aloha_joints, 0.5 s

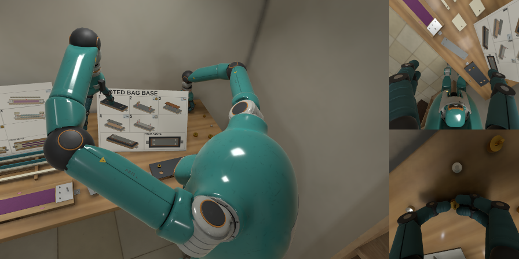R joints 62 89 -81 72 -74 59 -22, 413 -604 804, 0 -1 -100, -96 -27 0, 8, tips 0 -14 129, 12 11 130, -12 11 130. L joints 120 37 -66 71 -73 109 -25, 486 25 1181, 0 0 -100, 0 -100 0, 126, tips 0 75 145, 12 -74 147, -12 -74 147. Torso joints 468. Base. Camera 23 502 1700, 20 -72 -66, -92 -37 14
[2.090, 0.644, -1.150, 1.232, -1.281, 1.896, -0.445, 1.00, 0.000, 0.075, 0.145, 0.012, -0.074, 0.147, -0.012, -0.074, 0.147, 1.084, 1.561, -1.415, 1.255, -1.283, 1.038, -0.392, 0.06, 0.000, -0.014, 0.129, 0.012, 0.011, 0.130, -0.012, 0.011, 0.130, 0.468, 0.000, 0.000, 0.000]

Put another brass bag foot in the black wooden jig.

[2.090, 0.644, -1.150, 1.232, -1.281, 1.896, -0.445, 1.00, 0.000, 0.075, 0.145, 0.012, -0.074, 0.147, -0.012, -0.074, 0.147, 1.184, 1.683, -1.352, 1.345, -1.291, 1.206, -0.367, 0.00, 0.000, -0.012, 0.128, 0.012, 0.008, 0.130, -0.012, 0.008, 0.130, 0.468, 0.000, 0.000, 0.000]
